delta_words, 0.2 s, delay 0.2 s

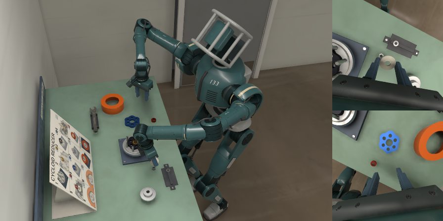R -97 1258 1448, 0 100 0, -85 0 53, 46. L -24 1317 1060, 26 96 5, 39 -6 -92, 40. Base. Camera 1408, 2 68 73, 100 -3 0

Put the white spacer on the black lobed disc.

R right 0 L left 60 up 37 away 73 tipnear 4 ccw 11 tipleft 8 close 10 B500500500
